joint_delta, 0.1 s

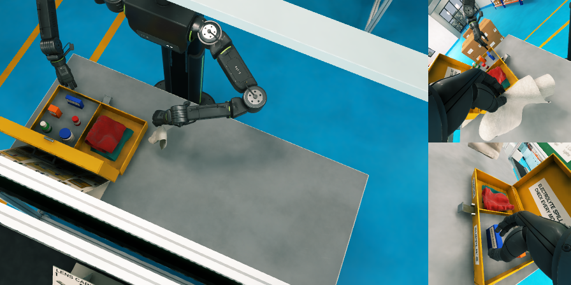R joints 78 93 -110 120 92 -33 -32, 355 -342 157, -6 -6 -100, 64 76 -9, 35, tips 13 15 104, 20 63 105, 5 62 105, -8 34 56, -18 32 50. L joints 68 62 -81 122 95 -58 -36, 389 142 231, 0 5 -100, 0 100 5, 0, tips 13 -35 103, 19 -48 105, 5 -47 104, -9 -36 47, -18 -35 43. Torso joints 836. Base. Camera 1027 550 1894, -36 -10 -93, -40 91 6

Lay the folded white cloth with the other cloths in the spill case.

R500499500499501500499499t500500500i500500500m500500500r500500500l500500499 L495453496436494498481500t502485494i499510496m499508496r500501500l500500500 B500500500
